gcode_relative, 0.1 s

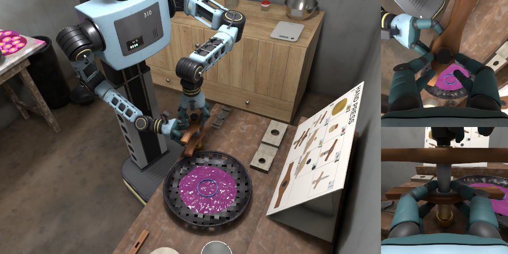R 411 -30 887, 88 48 0, 48 -88 0, 16, tips 19 -17 130, 19 15 129, -19 20 130, -19 -20 130. L 429 -41 985, -2 1 -100, 67 74 0, 38, tips 18 27 131, 19 -27 131, -19 -27 131, -19 27 131. Base. Camera 1025 -522 1745, -55 42 -72, 67 74 -8

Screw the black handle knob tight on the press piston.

T1 G91 G1 X0.0 Y0.0 Z0.0 A0.0 B0.0 C0.0 S1.1
T2 G91 G1 X0.5 Y3.6 Z-0.2 A-0.1 B0.1 C11.9 S38.4
